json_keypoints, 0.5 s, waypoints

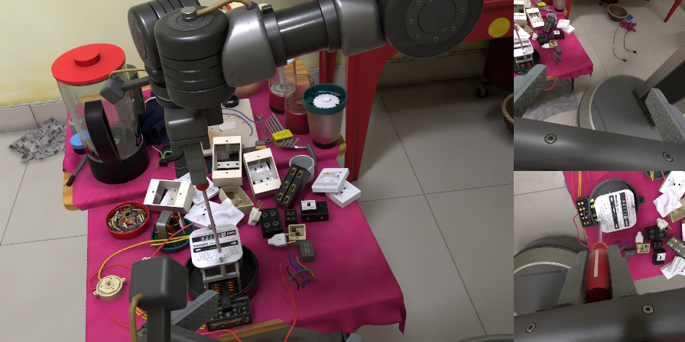R 446 -305 299, 0 0 -100, 8 -100 0, 20. L 369 46 428, -45 -74 -49, -87 50 5, 110. Camera 371 296 808, -1 -75 -66, -99 8 -9
{"right": {"points": [445.7, -304.5, 419.0, 444.1, -284.7, 299.0, 447.5, -324.8, 299.0]}, "left": {"points": [423.5, 134.8, 487.0, 312.7, 77.9, 431.2, 425.3, 13.4, 424.6]}}

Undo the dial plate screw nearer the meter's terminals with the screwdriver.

{"right": {"points": [445.7, -306.0, 415.5, 446.2, -296.2, 295.5, 445.1, -316.1, 295.5]}, "left": {"points": [423.3, 134.5, 487.0, 312.5, 77.7, 431.2, 425.1, 13.1, 424.6]}}
